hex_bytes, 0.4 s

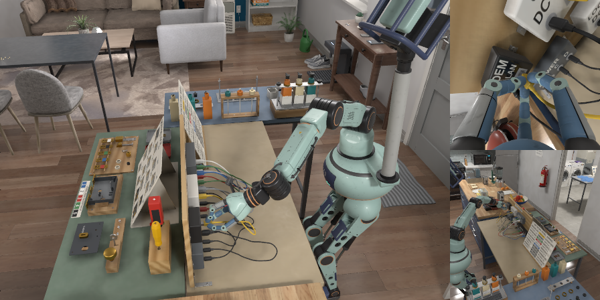R -66 896 888, -83 55 -7, 54 84 4, 7, tips 0 -6 144, 13 5 147, -12 6 146. Base. Camera 1965, -1 57 82, 100 2 0

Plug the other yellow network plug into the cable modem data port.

8017EE847800800800FFF80080080080080080080E8027F3800800800
